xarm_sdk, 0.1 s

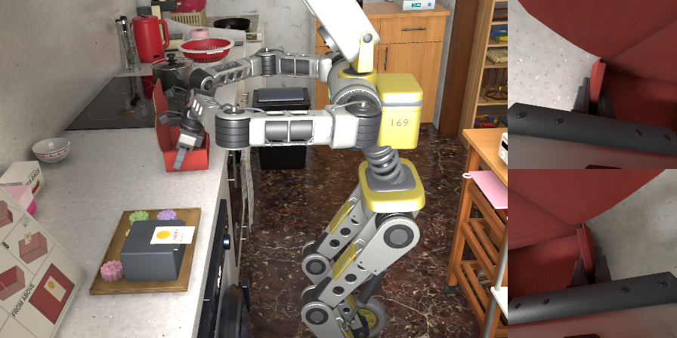R 579 -137 22, 37 5 -93, 15 -99 0, 9. L 555 51 26, 40 6 -91, 15 -99 0, 10. Base. Camera 174 1309 684, 11 -88 -47, -99 -10 -5
right.set_servo_cartesian([579.4, -137.4, 22.1, 179.7, -22.1, 8.9])
right.set_gripper_position(68)
left.set_servo_cartesian([555.3, 50.6, 26.4, 179.8, -24.0, 8.9])
left.set_gripper_position(77)
base.move(0.0, 0.0, 0.0)

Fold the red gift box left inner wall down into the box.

right.set_servo_cartesian([579.0, -137.1, 22.6, 180.0, -22.0, 9.1])
right.set_gripper_position(0)
left.set_servo_cartesian([556.3, 51.4, 32.3, 180.1, -24.0, 8.8])
left.set_gripper_position(45)
base.move(-0.1, 0.0, 0.0)
